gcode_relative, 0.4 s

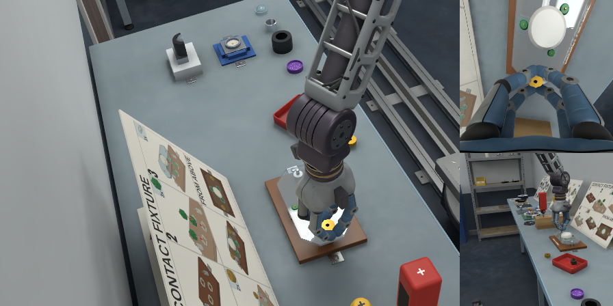R 732 289 60, 0 0 -100, -97 -23 0, 0, tips 19 -3 146, 18 4 146, -18 4 147, -18 -7 147. Base. Camera 940 869 924, -8 -68 -72, -95 28 -16

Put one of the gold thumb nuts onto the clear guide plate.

G91 G1 X-0.3 Y-0.1 Z-6.2
